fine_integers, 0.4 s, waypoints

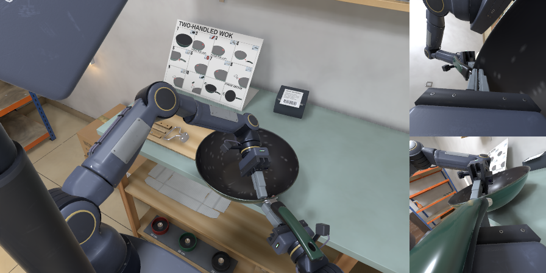R 418 -123 67, 53 85 -2, 80 -51 -32, 7. L 440 -92 85, -72 -61 -32, 7 40 -91, 3. Base. Camera -63 -209 746, 63 39 -67, 52 -85 0
41771,-12275,6712,-16734,-6023,-13683,708,43955,-9168,8502,-6424,-20491,12998,269,0,0,0

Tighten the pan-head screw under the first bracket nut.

41841,-12260,6769,-16712,-5984,-13617,447,43877,-9220,8396,-11552,-20247,14772,634,-4,-3,1
